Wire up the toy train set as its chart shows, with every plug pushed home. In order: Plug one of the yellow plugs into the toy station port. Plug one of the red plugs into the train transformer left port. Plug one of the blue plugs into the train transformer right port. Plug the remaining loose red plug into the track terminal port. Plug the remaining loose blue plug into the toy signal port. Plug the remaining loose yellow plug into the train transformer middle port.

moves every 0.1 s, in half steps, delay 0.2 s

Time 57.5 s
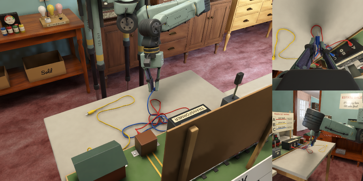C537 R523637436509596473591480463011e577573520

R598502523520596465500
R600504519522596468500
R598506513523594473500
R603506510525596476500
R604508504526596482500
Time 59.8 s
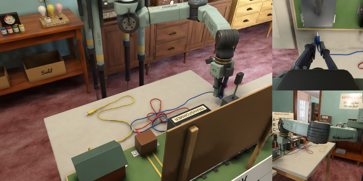C537 R591647438505599491413500451011e580586533

R505500489
R507500488
R507500488
R505500487
R504500492
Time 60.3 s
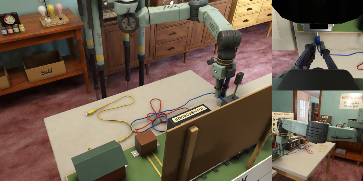C537 R592647435505599491413500451011e580586531

hold
hold
R501498494
R503498493
hold
hold
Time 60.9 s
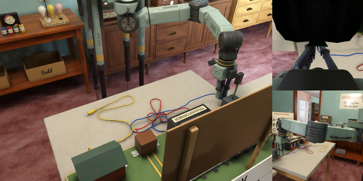C537 R593647434505600492413500451011e580586529

hold
R499498498499500498510
R499498498499500498509
hold
hold
R500502500
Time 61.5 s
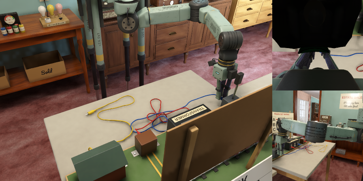C537 R593647433506599491413501451017e580586529

R502506499
R502510499
hold
hold
R500500500500500500479
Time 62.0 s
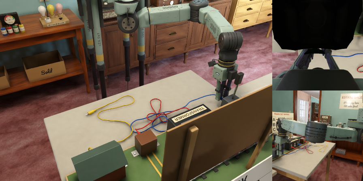C537 R593648433506599491413501451021e580586529

hold
hold
hold
hold
hold
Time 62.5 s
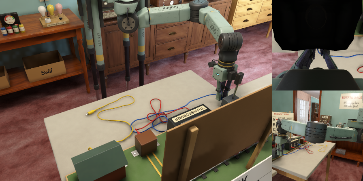C537 R593648433506599491413501451012e580586529

hold
hold
R503500493
R505500487
R508500483
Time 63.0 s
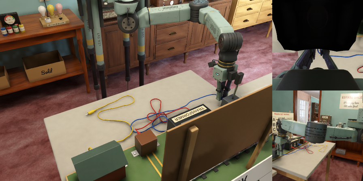C537 R593648433506599491413501451011e580586529

R509500482
hold
hold
R501500497
R497500502
